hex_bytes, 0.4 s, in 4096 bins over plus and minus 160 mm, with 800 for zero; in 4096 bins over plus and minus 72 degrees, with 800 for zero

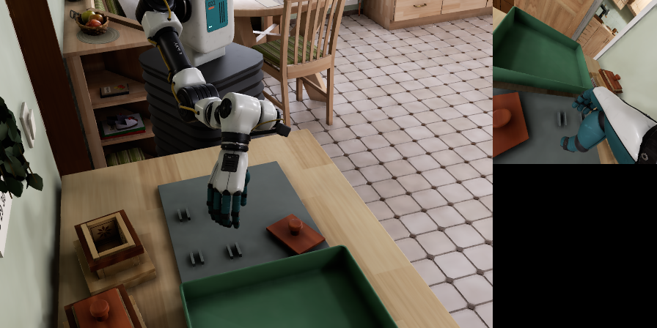R -59 732 895, 0 100 -1, -25 -1 -97, 62, tips 15 5 124, 21 81 126, 4 82 125, -12 82 122, -27 84 109. Base. Camera 1679, -3 56 83, 100 5 0

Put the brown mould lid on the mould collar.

C386848528068046647608028488017FF7DA7FF8007F2801800800800800800800800800800
